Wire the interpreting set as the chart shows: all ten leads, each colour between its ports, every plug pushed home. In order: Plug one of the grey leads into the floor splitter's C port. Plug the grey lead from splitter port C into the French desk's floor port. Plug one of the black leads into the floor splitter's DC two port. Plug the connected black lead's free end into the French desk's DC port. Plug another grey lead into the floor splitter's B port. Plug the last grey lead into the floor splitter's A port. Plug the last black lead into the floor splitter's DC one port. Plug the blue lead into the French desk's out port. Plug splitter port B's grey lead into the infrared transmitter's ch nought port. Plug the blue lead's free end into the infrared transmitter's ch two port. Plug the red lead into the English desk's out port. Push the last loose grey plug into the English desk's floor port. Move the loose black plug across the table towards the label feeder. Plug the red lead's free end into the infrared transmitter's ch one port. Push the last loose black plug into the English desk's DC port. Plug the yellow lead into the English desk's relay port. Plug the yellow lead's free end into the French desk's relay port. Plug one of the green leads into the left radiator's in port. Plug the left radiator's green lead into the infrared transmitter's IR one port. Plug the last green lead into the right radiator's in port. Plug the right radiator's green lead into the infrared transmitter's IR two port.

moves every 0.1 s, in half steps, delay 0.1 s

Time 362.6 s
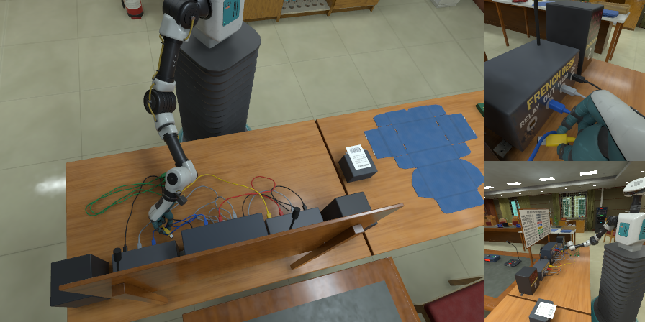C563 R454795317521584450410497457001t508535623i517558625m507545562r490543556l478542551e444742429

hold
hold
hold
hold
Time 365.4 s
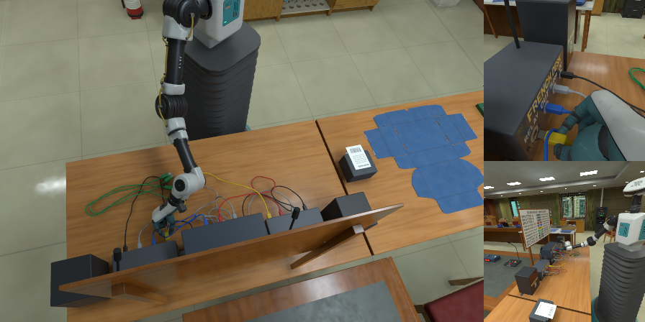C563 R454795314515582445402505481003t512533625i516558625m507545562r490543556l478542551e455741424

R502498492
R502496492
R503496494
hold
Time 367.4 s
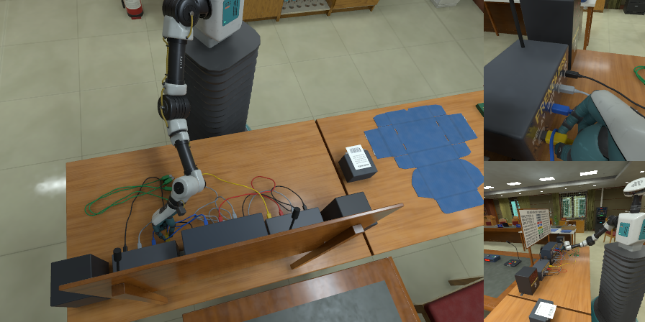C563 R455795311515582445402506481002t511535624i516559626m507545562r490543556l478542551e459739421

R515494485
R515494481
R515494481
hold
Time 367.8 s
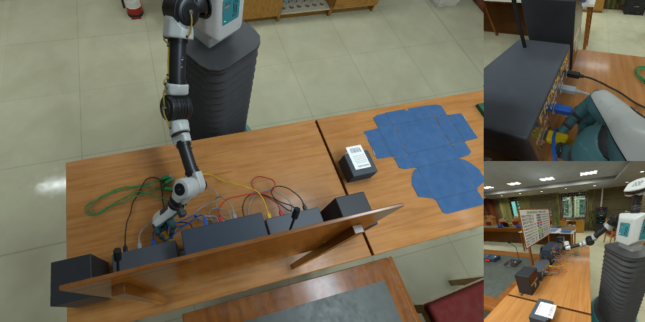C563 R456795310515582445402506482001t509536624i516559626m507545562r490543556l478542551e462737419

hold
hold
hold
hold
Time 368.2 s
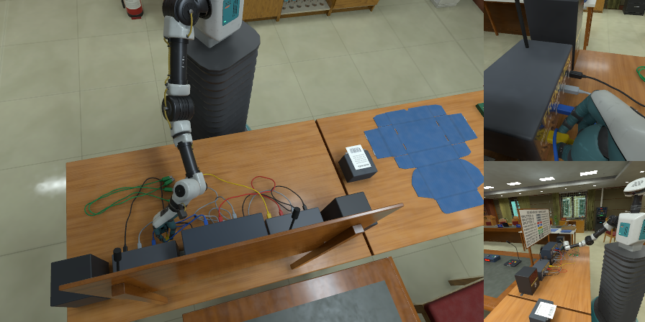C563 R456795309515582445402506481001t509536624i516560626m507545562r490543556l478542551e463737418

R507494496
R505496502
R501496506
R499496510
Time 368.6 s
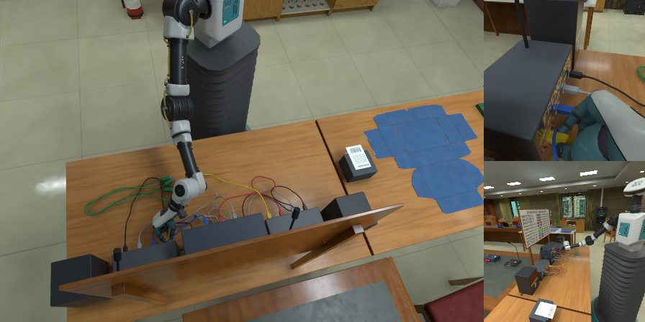C563 R456795310515582445402506481002t510536624i516560626m507545562r490543556l478542551e461738419

hold
hold
hold
Rt507529488i506471486m500500501r500500501l501499501
Rt505515495i502485494m500500504r500500503l500500503
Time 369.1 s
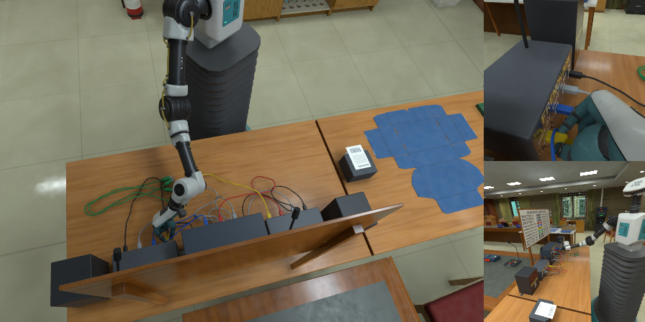C563 R456795310516582445402506480002t511535624i516559626m507545562r490543556l478542551e460739420

Rt504498500i500502499m500499509r500498507l501498506
Rt504492501i500508500m500499507r500498508
Rt504490500i499508500r500498506l500499503
Ri499508500m500500502r500499503l500500502
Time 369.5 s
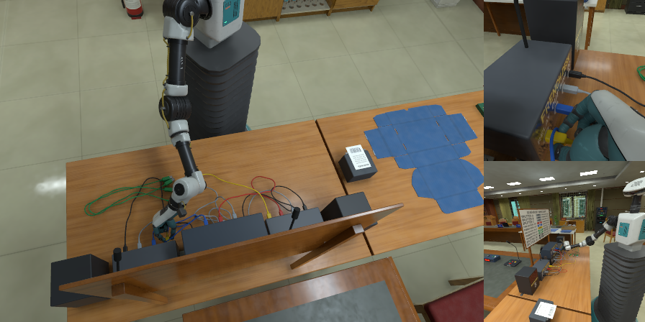C563 R456794311516582445402506480013t515527624i515566625m507544571r490541564l478540557e459739421

Rt500497500i499506500m500500502r500500502
Ri500502500l500500502
Ri500499500m499500502r500500501
Rt500501500i500497500
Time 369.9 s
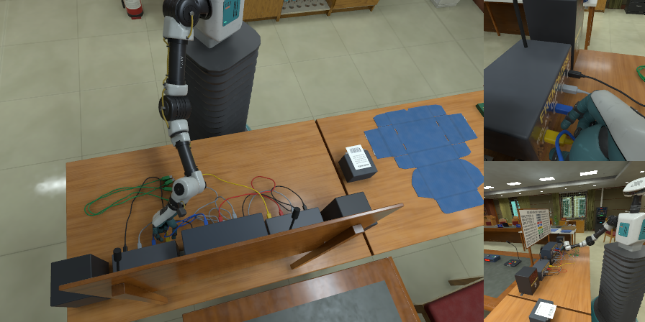C563 R456795310516582445402506480016t515525625i515570625m506544572r490541566l478540558e459739421

Rm500500502l501499501
hold
hold
R494492519
R491488534
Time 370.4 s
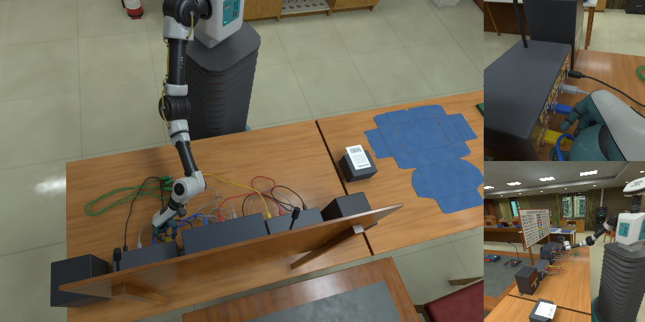C563 R456795311516582445402506480014t515526625i515567625m507544574r490540566l479539559e458739421

R487484551
R485476556
R483458564
R483440569
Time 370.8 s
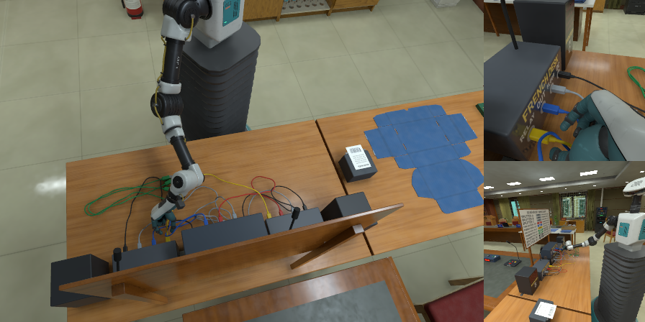C563 R453791321516582445402506480014t515526625i515567625m507544574r490540566l479539559e445742429

R485428568
R486432562
R491446550
R493462538
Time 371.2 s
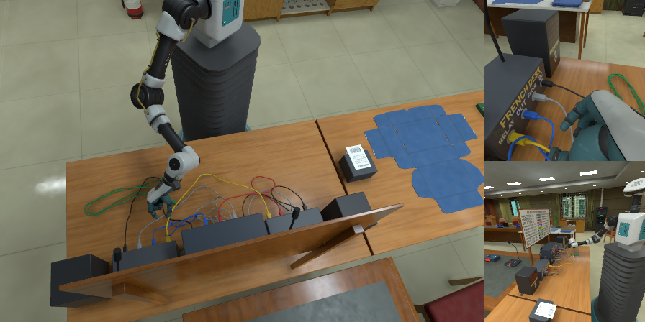C563 R450780332516582444402506480014t515526624i515567625m507544574r490540566l479539559e426737434

R497478520
hold
hold
hold
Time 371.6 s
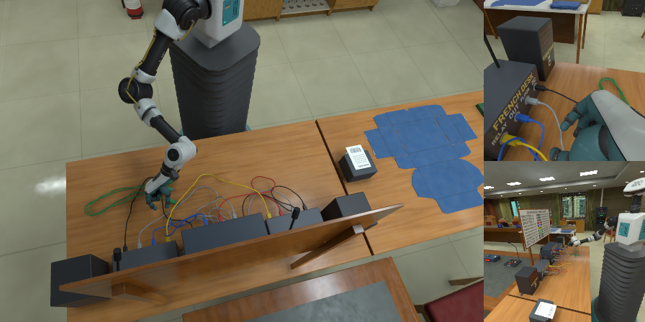C563 R449777335516582445402506480014t515526624i515567625m507544574r490540566l479539559e423734434

hold
hold
R502496499
hold
hold
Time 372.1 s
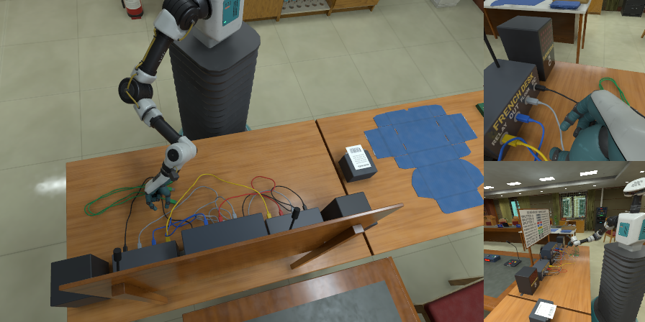C563 R449776335516582445402506480014t515526624i515567625m507544574r490540566l479539559e423734434

hold
hold
B494498494
B485495485
B473492474
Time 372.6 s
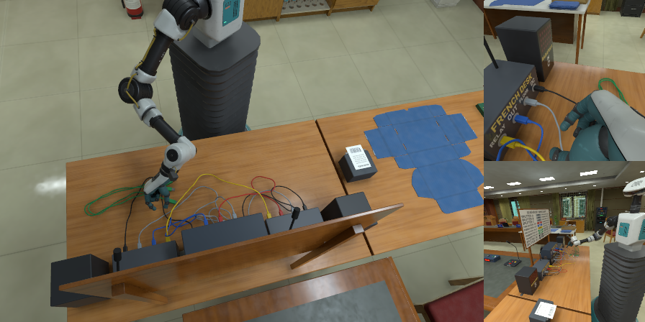C563 R443777337514582445402506483014t515526624i515567625m507544574r490540566l479539559e419734436

B463489465
B456487457
R497494506 B452486453
B450486451
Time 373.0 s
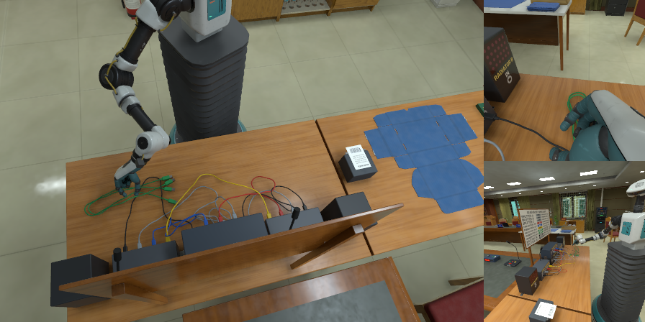C563 R409777353509582443400506493014t515526624i515567625m507544574r490540566l479539559e395734455

B452487454
B457488458
B465490465
B476493475
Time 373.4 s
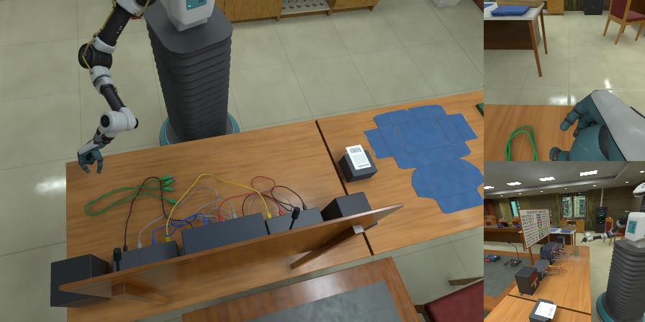C563 R375776374502582442400506505014t515526624i515567625m507544574r490540566l479539559e375734476

B487496487
hold
hold
hold
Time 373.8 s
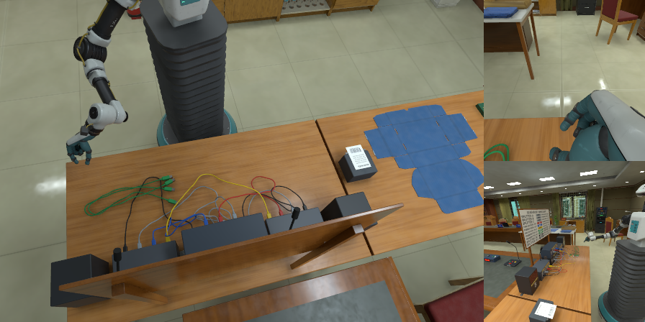C563 R370777378501582443400506507014t515526624i515567625m507544574r490540566l479539559e372735480

hold
hold
hold
hold
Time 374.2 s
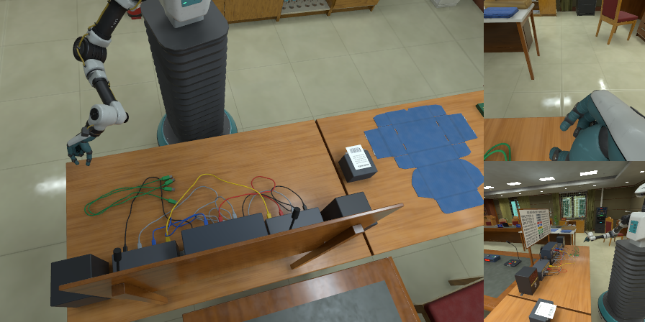C563 R370777378501582442400506507014t515526624i515567625m507544574r490540566l479539559e371734481

hold
R506498499
R516500496500492500500
R527502492498484501500
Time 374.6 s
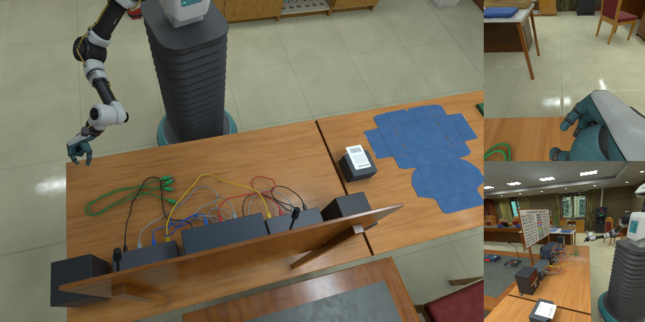C563 R371777377501582443400506506014t515526624i515567625m507544574r490540566l479539559e371735481

R545506487497474504500
R559508483497468504500
R571510479497464504500
R574510478497460504500
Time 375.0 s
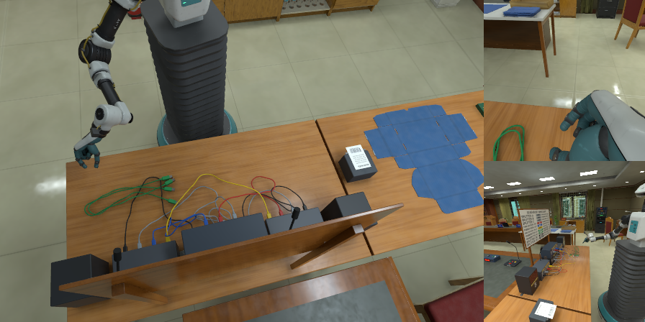C563 R381779374511581443401504487014t515526624i515567625m507544574r490540566l479539559e376739482

R576514477497460504500
R575512475496458502500
R575512475496458502500
R574512478496458502500
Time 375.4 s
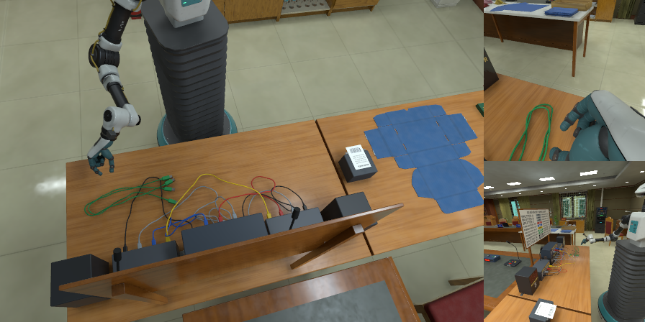C563 R395782370524581446408502461014t515526624i515567625m507544574r490540566l479539559e383744483

R574512478498460501500
R576512477498460501500
R577510474497458499500
R577512474497458499500
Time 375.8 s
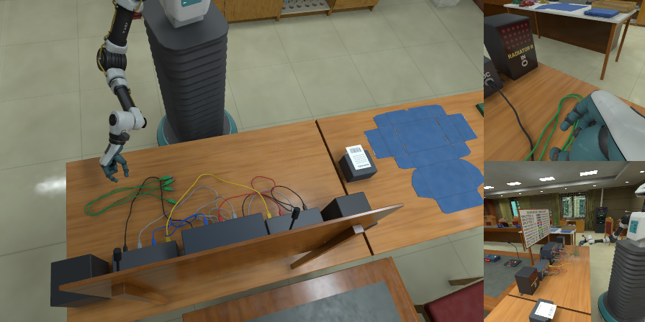C563 R412785365539580455424500435014t515526624i515567625m507544574r490540566l479539559e390748481

R574512473497458499500
R574512473497460499500
R574512473499460498500
R575510475499460498500
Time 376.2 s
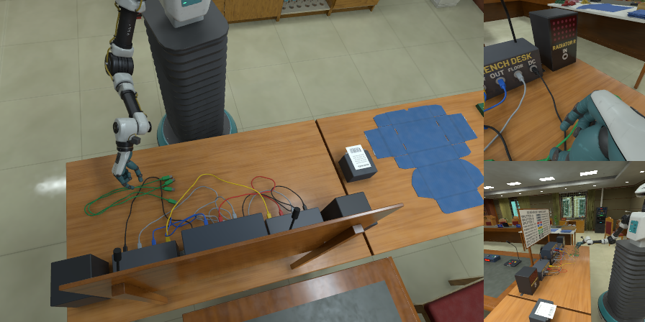C563 R424787360549580464441500420014t515526624i515567625m507544574r490540566l479539559e398749477

R571508475499462498500
R564508479499466498500
R550506484500472500500
R535504490500480500500
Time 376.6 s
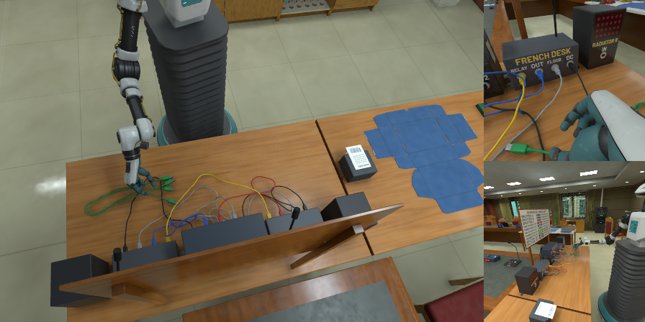C563 R437790356556579476460500408014t515526624i515567625m507544574r490540566l479539559e405748471

R518500495
hold
R502496504
hold
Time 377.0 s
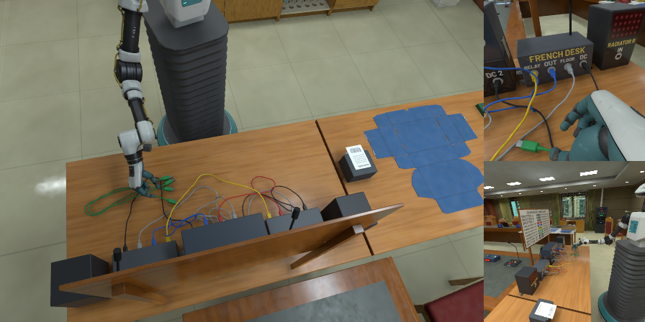C563 R439790356557579478464500407014t515526624i515567625m507544574r490540566l479539559e406748469

hold
R501496502
R504498500498498501500
R518506495498496501500
R535518490500492500500
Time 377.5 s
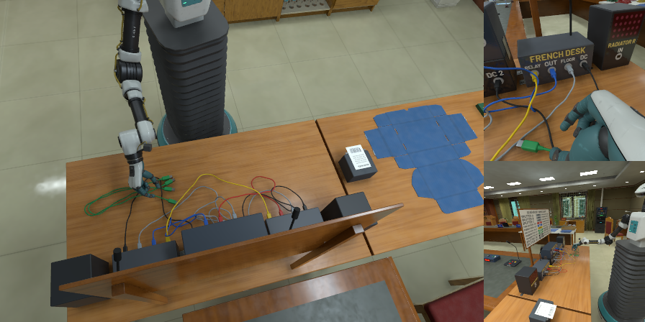C563 R441791355558579479466500406014t515526624i515567625m507544574r490540566l479539559e407748469

R556532481500488500500
R564540476500484500500
R556546481500486500500
R537546489
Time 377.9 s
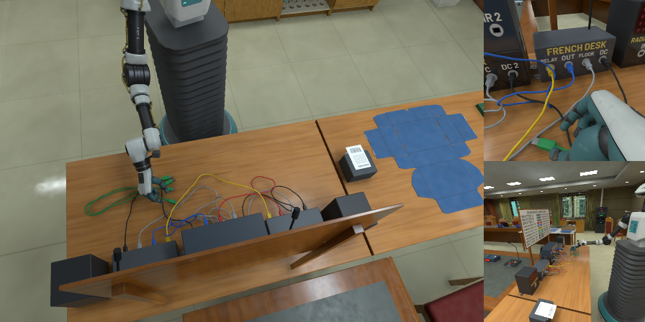C563 R451800351560579485474500403014t515526624i515567625m507544574r490540566l479539559e419745462

R517542498
R505532502
R499518503498500501500
hold
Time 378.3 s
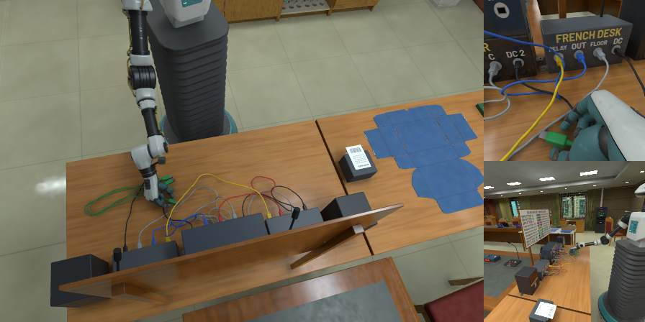C563 R452805350560579484475500403014t516526625i515567625m507544574r490540566l479539559e423743459

hold
hold
Rt498505500i500496500
Rt499505500
Ri500495500
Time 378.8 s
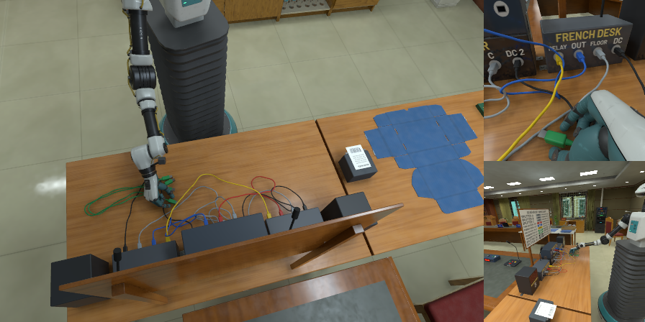C563 R452805350559579484475500403010t517529625i515564625m507544574r490540566l479539559e423743458

Rt498506499i500495500
Rt498505500i500495500
Rt499505500i501494500
Rt499500500
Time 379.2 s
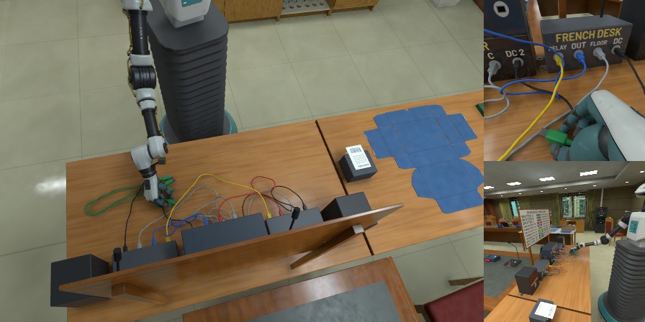C563 R452805350559579484475499403005t516532625i515561626m507544574r490540566l479539559e423743458

Rt499504498i501495498m500500499
Rt499509496i501490496m500500497r500500497l500500498
Rt500514495i502488495
Rt500514496m500500497r500500497l501500497
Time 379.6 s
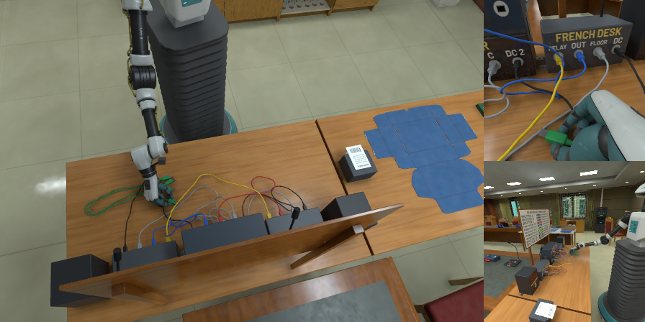C563 R452806350559579484475500403004t516532624i516559625m507544572r490540564l479539558e423743458

Rm500500497r500500497
R502498504t500512496m500500497r500500497l501501498
Rm500500497r500500497l500500498
hold
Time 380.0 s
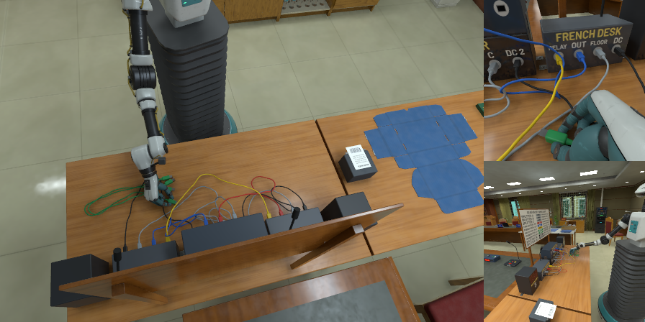C563 R452806350559579484475500403004t517533624i516559625m507544568r490540560l479540555e423743458

Rm500500497r500501497l500500498
R497486504t501521492i503481492m500500497l500501498
R489466506t503532486i506471485m500500497
R480442509t503530487i505472486m500500497r500501498l500501498
R474424510499498498500t502521492i504480491
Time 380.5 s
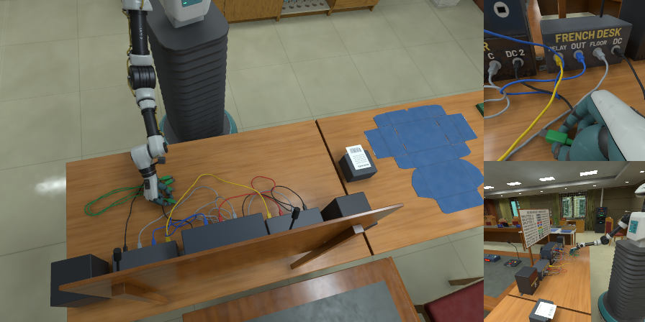C563 R451801351559579484475500403002t516534624i516559625m507544564r490541558l478541553e420745461

R476410511500498496500i504479491m500501498
R480396509499496489500t502524490i503476489r499501499l500501499
R485382506497494486500t504527488i502473486
R487374505496494484500t506530486i501470484r500501499
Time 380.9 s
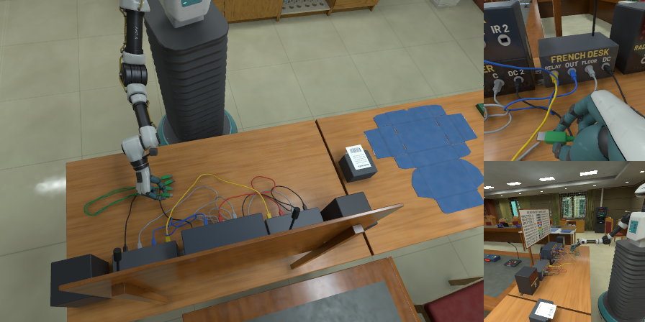C563 R447783352564576485477500403002t513535623i518559625m507545563r490542556l478542551e408745464

R489372506497494481500t508532485i504469483
R489372506497494481500t508532485i506469484
R487372505497492481500
R486370503498492483500
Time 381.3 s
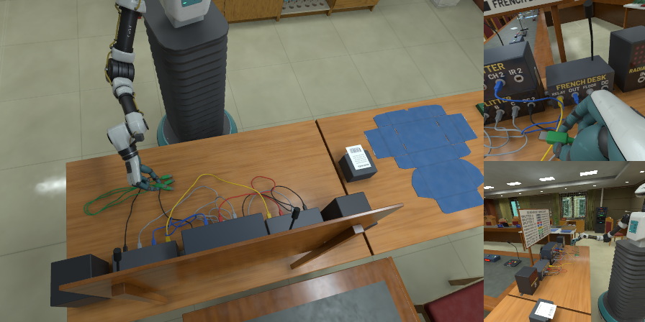C563 R445762353571569485479500402002t514534624i516559625m507545562r490543556l478542551e396740462

R484370504498494483500t507529487i505472486
R482372505497494486500t506522492i504479491r499501499
R480372504497494486500t505514495i502486495m500500499l500500499
R477372504498494488500t503514495i499485494
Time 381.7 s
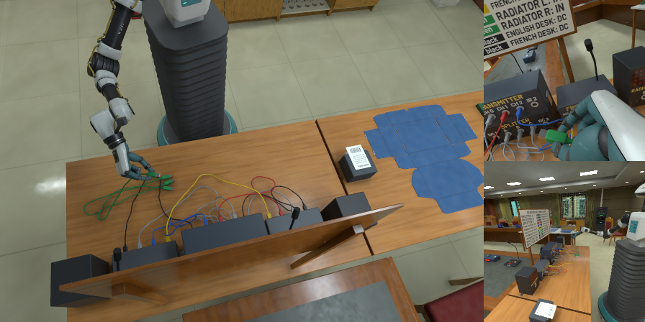C563 R442738353578561487483500401002t517535624i524558625m507545562r490543555l478542551e383729459

R476372502499496489500t504514495i493484493
R477372504499496489500t505514495i499485494m500500501l501500501
R477374504499496489500
R476370502499494489500
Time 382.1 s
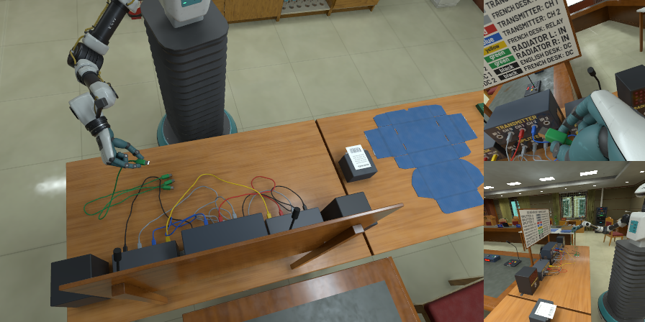C563 R437715353583555489486500401003t519534624i516559625m507545562r489543555l478542550e374715455

R474374503500494491500t500515495i502486495
R474374503500496491500
R474374503499496489500
R476372502499496489500t499514496
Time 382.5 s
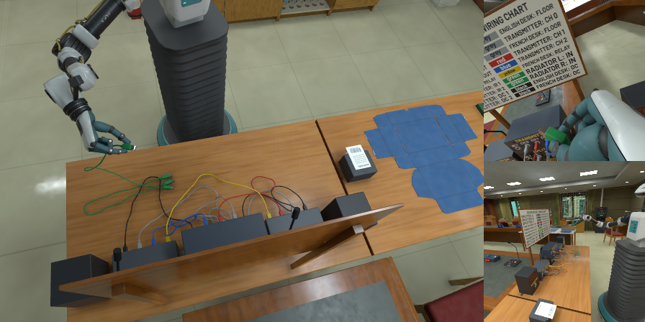C563 R432688353587549491490501401003t520534624i516559625m507545563r489543555l478542551e371704451

R477374504499496489500
R479374503499496489500
R477372504499494489500
R477374504500494491500
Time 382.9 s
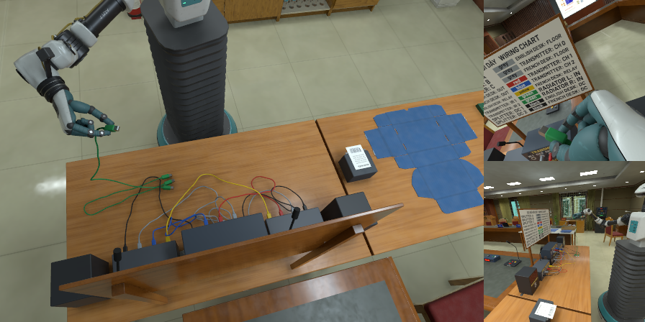C563 R428668353590543493492501400003t519534624i516559625m507545563r489543555l478542551e377697444

R477374504498496492500
R479374503497496490500
R476372502499496489500t499515495
R477374504499496489500
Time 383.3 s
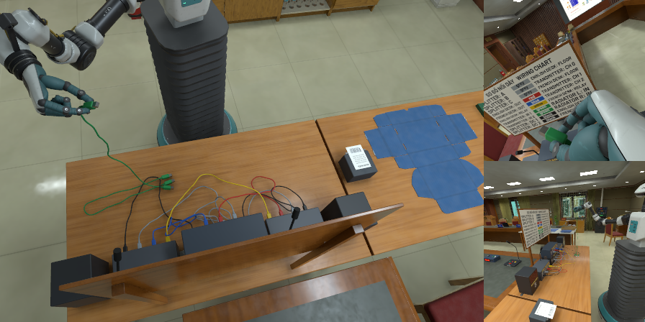C563 R423644353593537496495500400003t519534624i516559625m507545563r489543555l478542551e389685434

R478374505500498491500
R478380505498498492500t500518494i503482493
R481398508498498492500t501521492i504478491
R486422508499498494500t502525490i505475489
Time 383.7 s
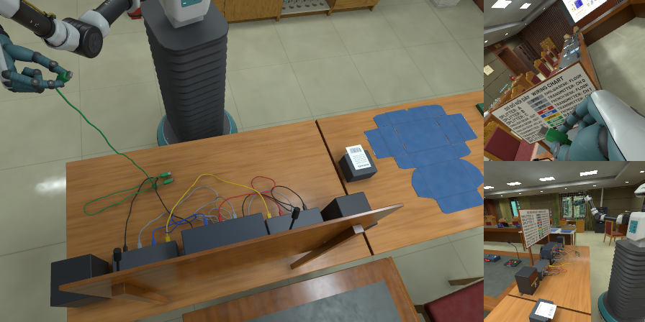C563 R418622353595531498498501400003t517534624i516559625m507545563r489543555l478542551e400662431

R492452507t502528488i505473487
R497474504t503531486i506470485
Rt502529487i506471486
Rt501521492i504478491m500500499
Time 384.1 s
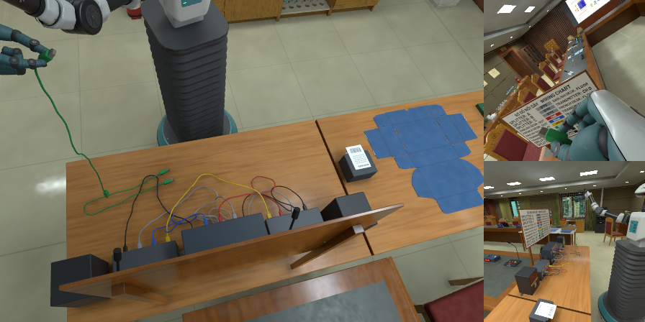C563 R417614354596529499499501400002t517534624i516559625m507545563r489543555l478542551e402652433

Rt500514496i502485495l500500499
hold
hold
R503496510t501515495m500500501l500500501
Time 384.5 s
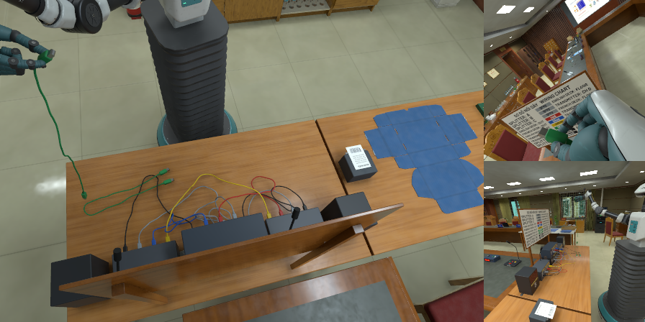C563 R417614353596529499499500400003t516534624i516559625m507545562r489543555l478542550e402652433

R502498512
R502498512
hold
hold
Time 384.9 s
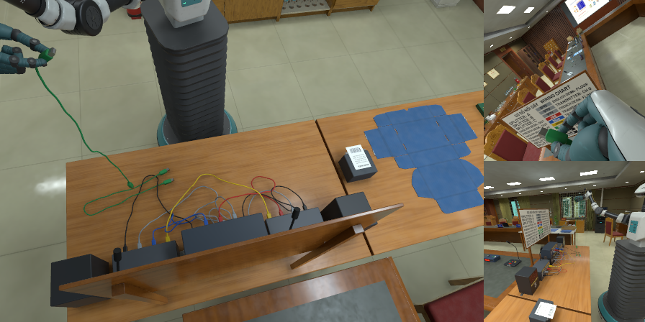C563 R417614354596529499498500400003t516534624i516559626m507545562r489543555l477542551e402654432

hold
hold
hold
hold
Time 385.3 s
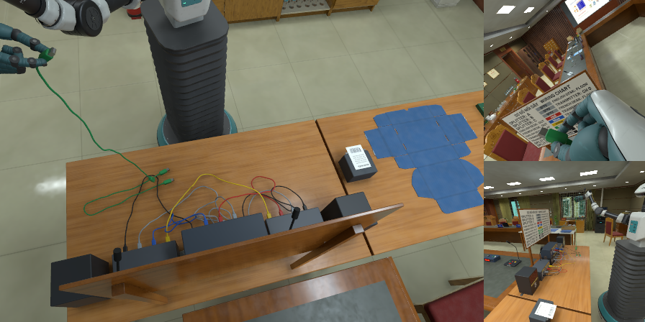C563 R417614354596529499499500400003t516534624i516559626m507545563r489543555l477542551e402654432

hold
hold
hold
hold
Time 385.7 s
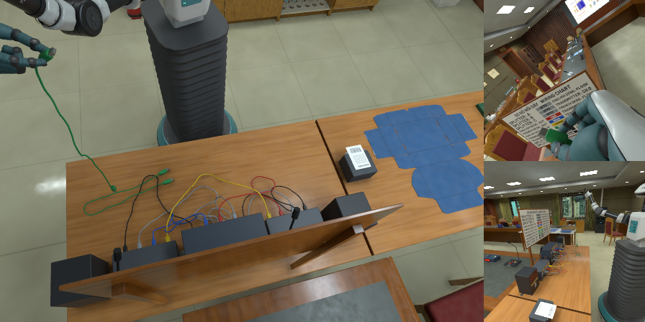C563 R417614354596529499499500400003t516534624i516559626m507545563r489543555l477542551e402654432

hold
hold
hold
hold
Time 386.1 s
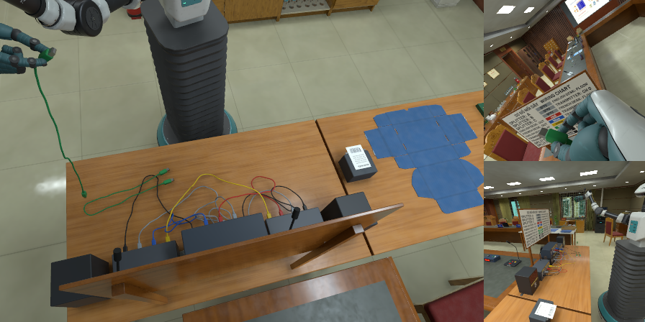C563 R417614354596529499499500400003t516534624i516559626m507545563r489543555l477542551e402654432

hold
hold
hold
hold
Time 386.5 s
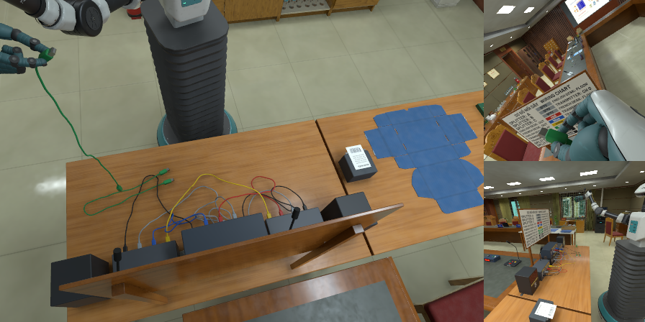C563 R417614354596529499499500400003t516534624i516559626m507545563r489543555l477542551e402654432

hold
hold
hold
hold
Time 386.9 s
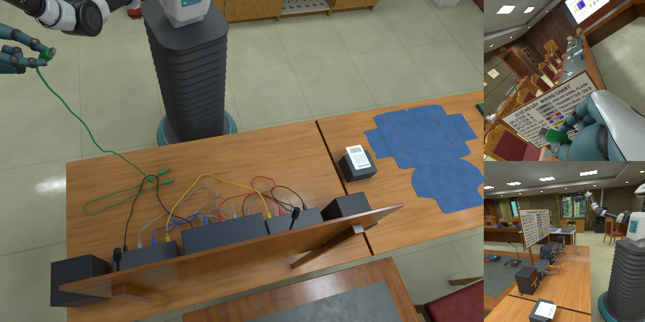C563 R417614354596529499499500400003t516534624i516559626m507545563r489543555l477542551e402654432

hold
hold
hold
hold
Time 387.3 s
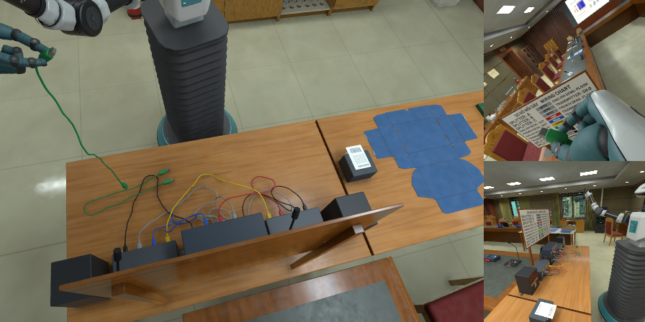C563 R417614354596529499499500400003t516534624i516559626m507545563r489543555l477542551e402654432

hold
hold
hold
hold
